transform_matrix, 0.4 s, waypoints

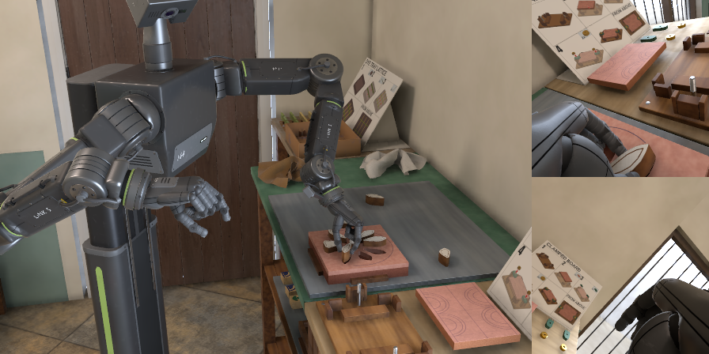R 390 -451 368, 54 20 -82, 77 28 57, 19, tips 12 17 104, 13 62 105, 5 36 62, -8 34 55, -18 33 50. L 485 58 73, -1 -34 -94, -100 3 0, 7, tips 13 -26 104, 14 -54 105, 6 -38 52, -9 -36 47, -18 -35 43. Base. Camera 803 -1265 811, -34 86 -38, 93 35 -3
right matrix: -0.347 0.769 0.537 0.390 0.938 0.283 0.201 -0.451 0.003 0.573 -0.819 0.368; gripper: 0.019; thumb: 0.012 0.017 0.104; index: 0.013 0.062 0.105; middle: 0.005 0.036 0.062; ring: -0.008 0.034 0.055; little: -0.018 0.033 0.050
left matrix: -0.031 -0.999 -0.013 0.485 -0.941 0.033 -0.337 0.058 0.337 0.002 -0.941 0.073; gripper: 0.007; thumb: 0.013 -0.026 0.104; index: 0.014 -0.054 0.105; middle: 0.006 -0.038 0.052; ring: -0.009 -0.036 0.047; little: -0.018 -0.035 0.043
base: 0.000 0.000 0.000

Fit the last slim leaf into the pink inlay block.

right matrix: -0.347 0.769 0.537 0.390 0.938 0.284 0.201 -0.450 0.002 0.573 -0.819 0.368; thumb: 0.013 0.017 0.104; index: 0.012 0.062 0.105
left matrix: -0.031 -0.999 -0.014 0.485 -0.955 0.034 -0.294 0.059 0.294 0.004 -0.956 0.064; gripper: 0.000; thumb: 0.015 -0.036 0.101; index: 0.014 -0.045 0.102; ring: -0.009 -0.035 0.047
base: 0.000 0.000 -0.001
